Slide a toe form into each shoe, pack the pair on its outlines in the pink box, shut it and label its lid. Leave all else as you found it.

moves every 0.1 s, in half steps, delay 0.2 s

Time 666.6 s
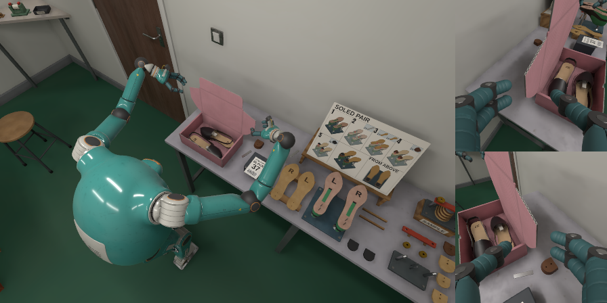C556 R535736446462556574589500545049t500467646i512533647m488533646e520743352 L432735520582556488486500401049t500534646i512467647m488467647e352743473

R485528534t500506500i500495500m500495500 L531522497t500495500i500505500m500505500
R486524531500502500500t500506500i500495500m500495500 L528520495t500495500i500505500m500505500
R487522528t500506500i500495500m500495500 L526518496t500494500i500505500m500505500
R490516523t500506500i500495500m500495500e489512517 L520514497t500494500i500505500m500505500
R491512516t500506500i500495500m500495500 L516510498t500494500i500505500m500505500
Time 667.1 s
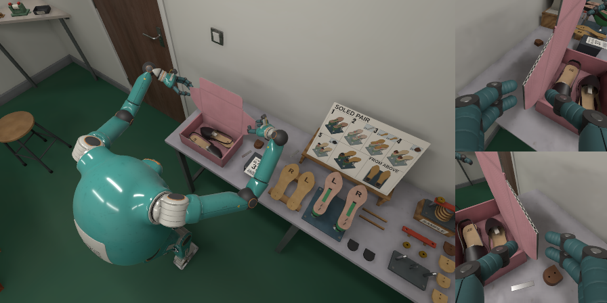C556 R531744455463556574590502544034t500475646i512526647m488526646e517746357 L441742519582555488487499401035t500526646i512474647m488474647e357746471

R495506508t500506500i500495500m500495500 L508506499t500494500i500505500m500505500
Rt500506500i500495500m500495500 Lt500495500i500505500m500505500
R500500500t500506500i500495500m500495500 Lt500495500i500505500m500505500
Rt500506500i500495500m500495500 Lt500495500i500505500m500505500
Rt500506500i500495500m500495500 Lt500495500i500505500m500505500
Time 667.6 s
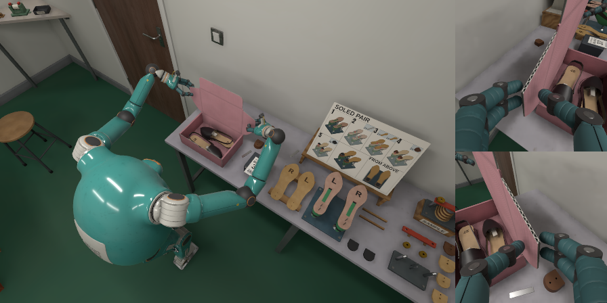C556 R529746458463556574590501544017t500484646i512518647m488518647e516748359 L443744518582555488487499401019t500517646i512482647m488482647e359746471

Rt500506500i500494500m500495500 L500500500t500495500i500505500m500505500
Rt500501500i500494500m500495500 Lt500495500i500505500m500505500
Ri500494500m500498500 Lt500495500i500505500m500505500
Ri500494500m500500499 Lt500495500i500505500m500500499
Rt500502499i500497499m500499499 Lt500500499i500505500m500500499
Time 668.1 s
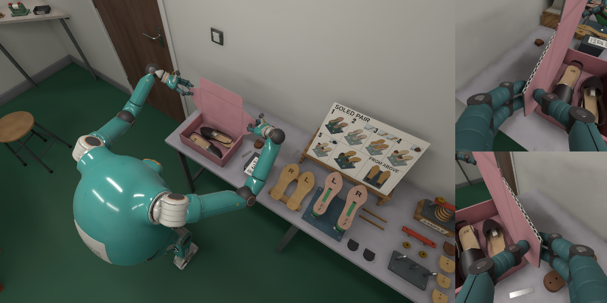C556 R529746459463556574590501544005t500489646i512510647m488513647e516748359 L443744519582555488487499401005t500510646i512489647m488487647e359746471

Rt500508497i500497498m500494498 Li500505500
Rt500513494i500494496m500490496 Lt500493497i500503498m500507498
Rt500516492i500491495m500487495 Lt500487495i500506497m500511497
Lt500483492i500509495m500513495
Rt500514493 Lt500485493i500510495m500513495
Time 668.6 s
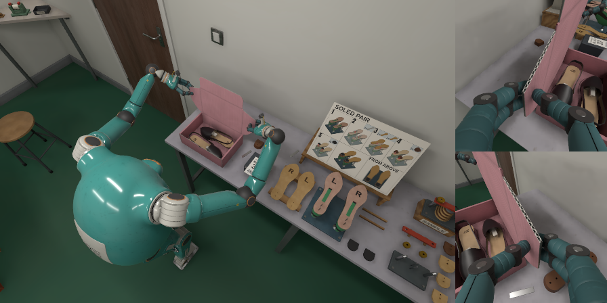C556 R529746459463556574590501544000t500491645i512506645m488512646e516748359 L443744518582555488487499401001t500508645i512493647m488488647e359746471

Rm500489496 L500500500500498500500
R499500496500508500500 L499500496500492500500
R493500492500518500500 L496500491500482500500e490528485
R489502487500528500500 L494502485500472500500e483542479
R484502487500534500500 L493502481500466500500e475546475
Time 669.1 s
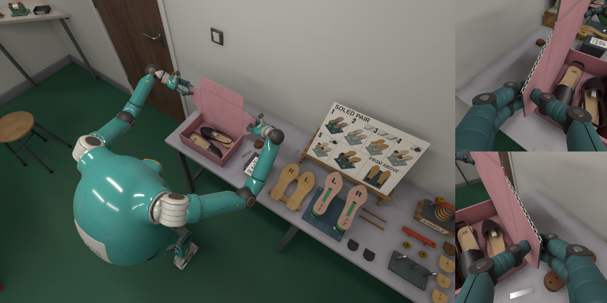C556 R529746458466556575591501540000t500492645i512506645m488511646e516749359 L443744518583556492491499400000t500507645i512493646m488488647e358747471

R479504485498538501500 L492502475499464498500e475546475
R475504484498538501500 L495504470499462498500e481544473
R467504487499536503500t500513494m500487494 L497504465498464501500t500487494m500515494e488538475
R461504489501534502500 L501504459498466501500
R458504491501528502500t500511495m500485494 L507504457499472498500
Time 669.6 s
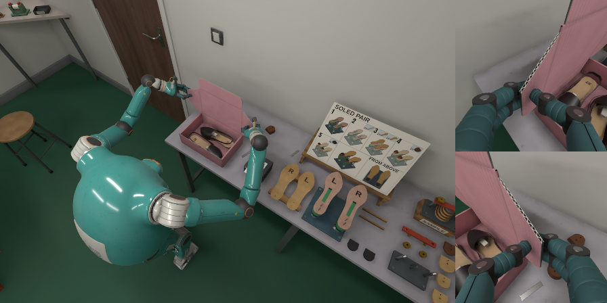C556 R525746454492556582600501509000t500492644i512506645m488513647e514757349 L441744513581555519523499403000t500506645i512493646m488486647e353759464

R453504495503520501500e477528502 L510504453499480496500
R454506498504514500500 L512504454500486496500t500490495i500513494
R454508498504512500500i500489496m500489495 L512506454500488496500
R455512500504508500500 L513510456502494495500
R455514500506502500500 L516514457502498495500t500488494m500510496
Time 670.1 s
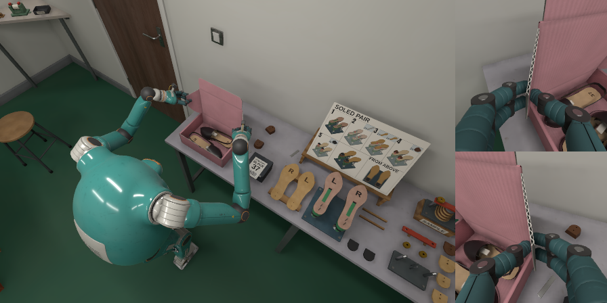C556 R515746451510554584599501487000t500493644i512507646m488509645e509764347 L442744502576553537544499410000t500505645i512491647m488490646e352766458

R455518500506498500500t500512494i500488495m500493497 L515516460502502495500e504530471
R457522500506498500500 L512520459503502492500m500507497
R460528492508498499500i500489496m500495499 L503526463505502492500t500486493i500513495
R465536486508496499500 L495534465505504492500m500505498
R469540482510496498500 L492538469505504492500
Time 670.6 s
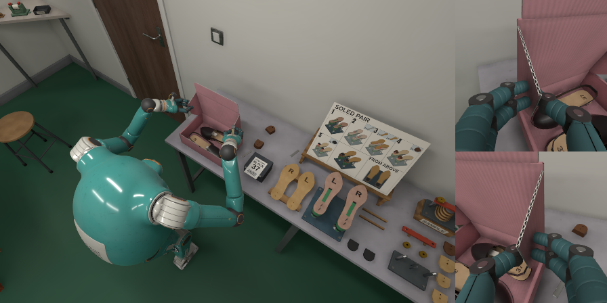C556 R505749450514547587599501483000t500492645i512511646m488506644e503770345 L443747492578546541547499412000t500508646i512489646m488493645e352774450

R472544479510496498500 L490540469503504490500
R475546480508496499500 L489542472503506492500
R478546481508496499500e457530450 L490542474503506492500
R480546482506496500500i500484494m500494497e455526451 L491544478503504492500
R481548484504496500500t500512494i500482493e460520453 L492544479502504495500
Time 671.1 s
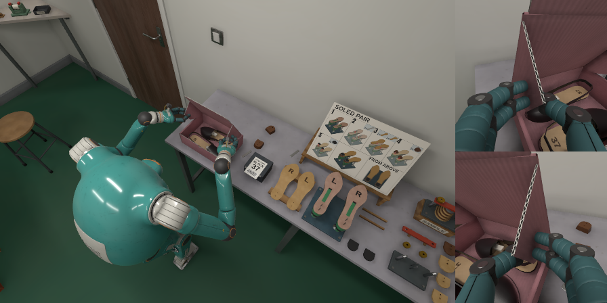C556 R499757443516536592599501483001t500492645i512512647m488508646e494780332 L439755485582536544547499412000t500507646i512488647m488492646e342784437

R484542487504496500500e470514460 L495538482503504497500
R486536491503496501500i500485494m500493497 L499532486501504497500
R490522495i500484494 L501518491
L505508496
hold
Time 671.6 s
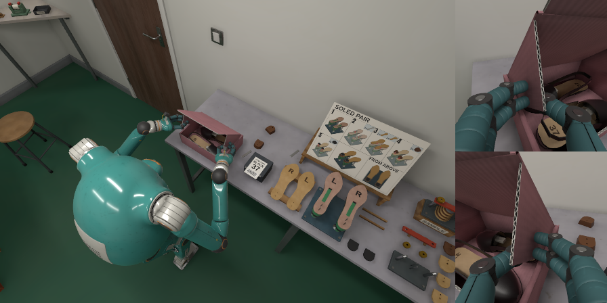C556 R496765439515531594599501483000t500492645i512511647m488509646e484785320 L436764481584530545547499412000t500507646i512489646m488491646e334789424

hold
Lt500492496i500509497m500504498
Lt500499500i500501500m500501500
Lt500501500i500499500m500499500
Lt500503500i500497500m500497500
Ri500483493 Lt500504500i500497500m500496500
Lt500509499i500493500m500493500
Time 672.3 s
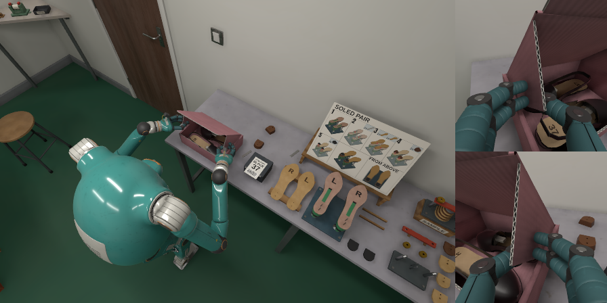C556 R496766439515531594599501483000t500492645i512511647m488509646e484785320 L436764480584530544547499412003t500508646i512487647m488490647e334789424

Lt500516500i500484500m500483500
R495508504 Lt500522500i500474499m500473499
Ri500482492 Lt500519500i500477499m500476499
Li500491500m500490500
Li500502500m500500501
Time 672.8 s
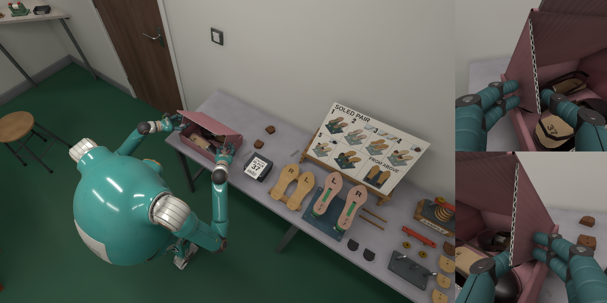C556 R496766439515531594599501484000t500492645i512511646m488508646e483785320 L436765480585531543546499411036t500525646i512471647m488473647e334789424

Ri500483493
Li500504500m500503500
hold
L493502494
L485504484e489506476
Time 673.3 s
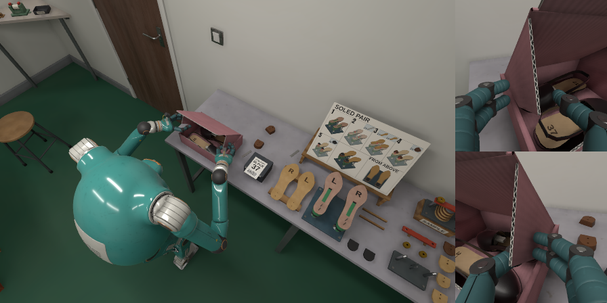C556 R496766439515531594599501484000t500492645i512510646m488508646e483785320 L436765480585531543546499411055t500537646i512464646m488465647e334789424

L476506477
L466504474
L455504483
L442502499
L432496513500502500500
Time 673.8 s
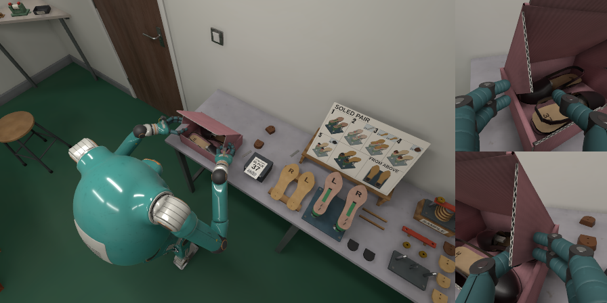C556 R496766439515531594599501484000t500492645i512510646m488508646e483785320 L430766475585531543546499411054t500537646i512465646m488465647e329789419

L428488524501504502500
L440468528504512505500
L465436526509524512500
Ri500482492m500494497 L490408525513536516500e469412630
L507396523514540520500e493398638
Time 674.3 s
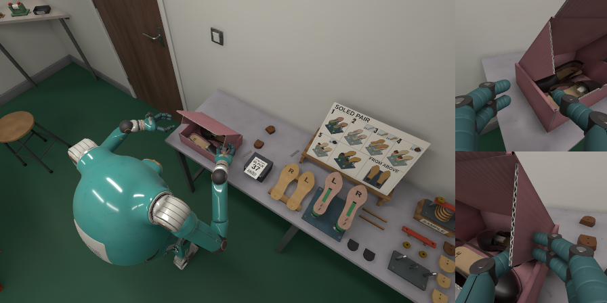C556 R495766439515531594599501484000t500492645i512510646m488508646e483785320 L414761479586533538540502408054t500537646i512465646m488465647e310781421

L517396517514542520500e515394627
L526400511514542520500e536394615
L538414505512544521500e554404601
L552426497514544520500e575412589
L565436490514544520500e594420577
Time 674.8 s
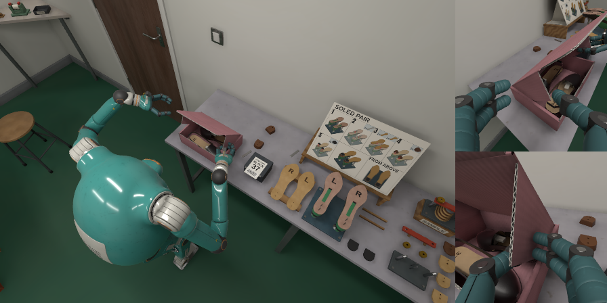C556 R495766439515531594599501484000t500492645i512510646m488508645e483785320 L418734483588546510501518402054t500537646i512465646m488465647e309755455

L574442486514544520500
L580450480514540518500
L587462469512532515500
L590478456510522509500
L591492448507512506500
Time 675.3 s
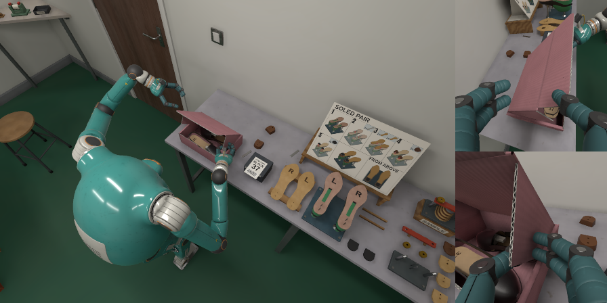C556 R495766439515531594599501484000t500492645i512510646m488508645e483785320 L436719479577562483459526412054t500537646i512465646m488465647e334733475

L589502446503506503500
L589504446501506502500
L589504446501506502500
Rm500495498 L588504445503506501500
L581504449503504501500e578490480
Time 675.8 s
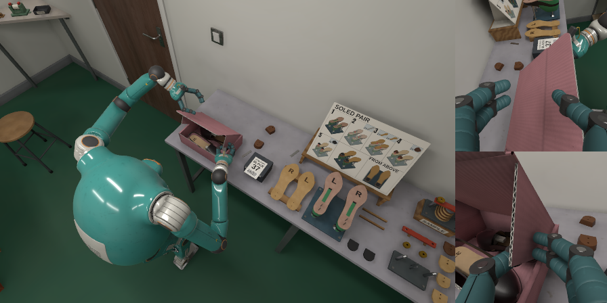C556 R495766439515531594599501484000t500492645i512510646m488508645e483785320 L461718465571567477448527419054t500537646i512465646m488465647e359726478

L566504460503504501500e566492481
L543502473
L519502488
hold
hold
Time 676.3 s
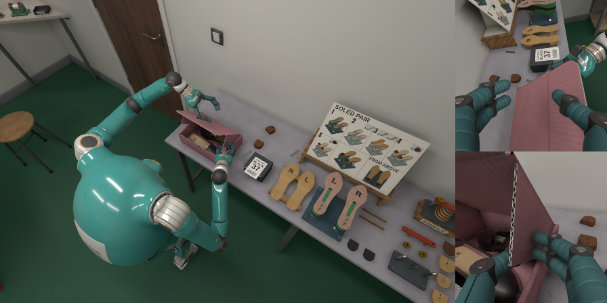C556 R495766439515531594599502484000t500492645i512510646m488508645e483785320 L478719455569568476445528421054t500537646i512465646m488465647e377723474

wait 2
L497508497
L493518494
L492528490500502500500
L490532487
L490536485
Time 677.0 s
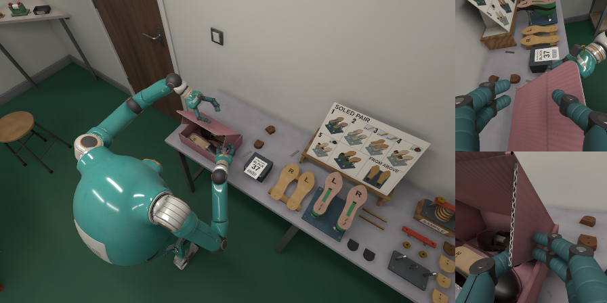C556 R495766439515531594599502484000t500492645i512510646m488508645e483785320 L478720454569568476445528421054t500537646i512465646m488465647e377724474

L488534485
L488532485500502500500
Rm500496499 L487530484502502499500
L488532485504500499500
L490534487506500498500t500503500
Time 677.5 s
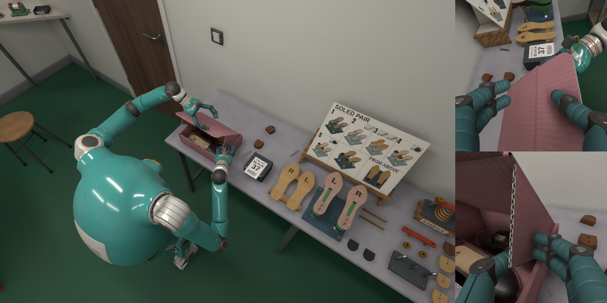C556 R495767439515531594599502484000t500492645i512510646m488508645e483785320 L475729450569568475444528422053t500535646i512465646m488465647e373730474

L492538490506500498500
L493540492506500498500t500506501
L496544495506500498500t500508501
L500544500506500498500t500509501
L501542504506500498500t500509501
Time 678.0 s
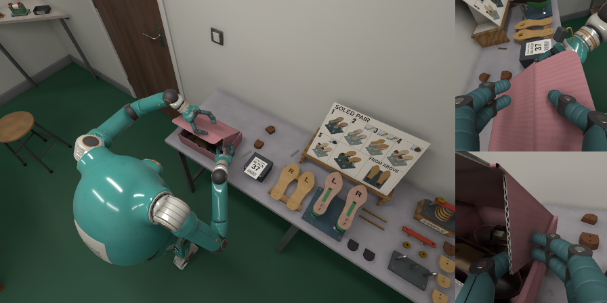C556 R495767439514532594599502484000t500491646i512508645m488507645e483785320 L473736447571567478445532423049t500531644i512465646m488465647e369736473

L502538506506500498500t500509502
R501494497t500515492m500499499 L505534507e495522491
L504528505504500500500e497518493
L501520504504500500500e499512496
hold
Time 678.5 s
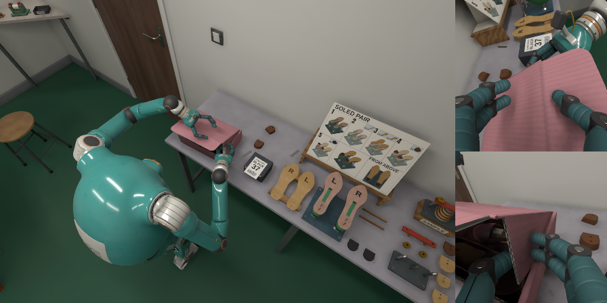C556 R495767440514532594599502485000t500490646i512507645m488507645e483785320 L473743447573565479446536424055t500537645i512465646m488465647e366741472

Lt500503501
hold
Lt500502501
L501508504
L501504502
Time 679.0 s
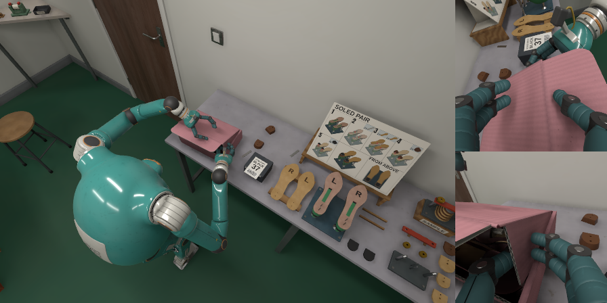C556 R495767439514532594599502485000t500491646i512507645m488507645e484785320 L473744447573565479446536424056t500538646i512465646m488465647e366742472

L501498502501500502500t500502500
L498492501
L499488498501500502500t500502500
L499484496499500503500
L499480498
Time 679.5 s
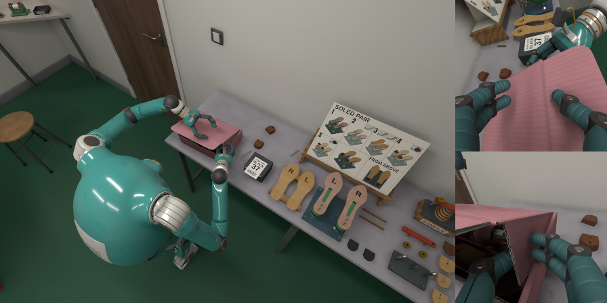C556 R495766439514531594599502485000t500491646i512507645m488507645e484785320 L473742447572566479446535424054t500536646i512465646m488465647e367741472

L500478500499500503500
L501478502497500503500t500502500
Rm500499501 L503476503496500501500
L505476507496500501500t500499500
L505474509497500503500
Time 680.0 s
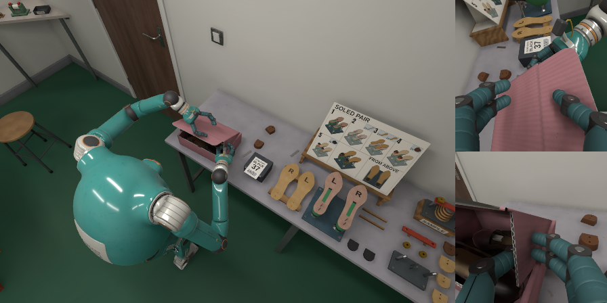C556 R495766439514532594599502485000t500491645i512508646m488507645e484785320 L473737447571567477445532423056t500538646i512465646m488465647e369737473

L506474510497500503500t500498500
L509474512496500501500
L510474513496500501500
L510472513
L510466513
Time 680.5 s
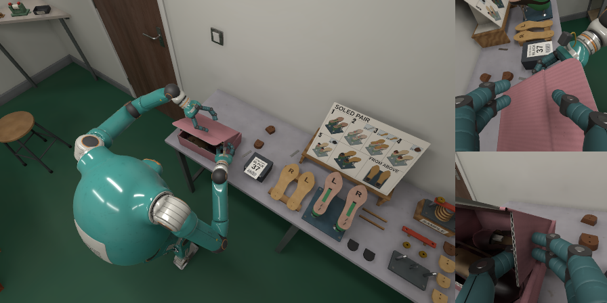C556 R495766439514532594599502485000t500491645i512508646m488507646e484785320 L475730449569568475444529422054t500537646i512465646m488465647e372732474

L508462510
L505464507
L504474505
L501486504
L501496502
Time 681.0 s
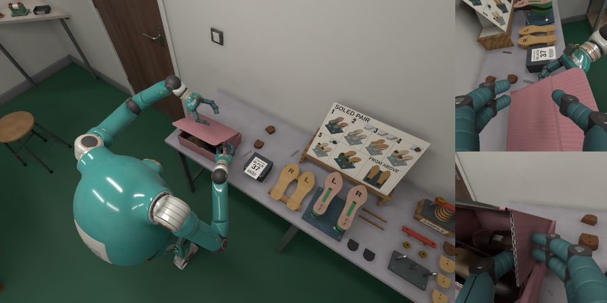C556 R495767439514532594599502485000t500491645i512508646m488507646e484785320 L477721452569568475444528422054t500536646i512465646m488465647e376725474

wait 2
Rt500507497i500492497m500499500 Lt500495500i500505500m500505500
Rt500501500i500499500m500499500
Rt500498500i500501500m500502500 Lt500494500i500505500m500505500
Rt500497500i500503500m500503500 Lt500495500i500505500m500505500
Rt500497500i500504500m500504500 Lt500495499i500503500m500503500
